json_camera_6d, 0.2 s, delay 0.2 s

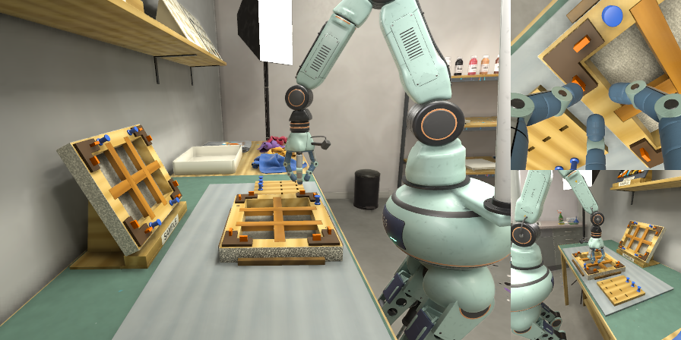R 143 26 972, 5 97 25, -94 12 -31, 28, tips 0 -22 147, 19 11 147, -19 11 147. Base. Camera 398, -4 -97 -26
{"arm": {"position": [0.143, 0.026, 0.972], "rotation": [0.335, 0.219, -0.916, -0.941, 0.125, -0.314], "gripper": 0.028, "thumb": [0.000, -0.022, 0.147], "index": [0.019, 0.011, 0.147], "middle": [-0.019, 0.011, 0.147]}, "base": [0.000, 0.000, 0.000]}

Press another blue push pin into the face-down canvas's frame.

{"arm": {"position": [0.080, 0.015, 1.053], "rotation": [0.151, 0.244, -0.958, -0.988, 0.077, -0.136], "gripper": 0.028, "thumb": [0.000, -0.023, 0.147], "index": [0.019, 0.011, 0.147], "middle": [-0.019, 0.011, 0.147]}, "base": [0.000, 0.000, 0.000]}
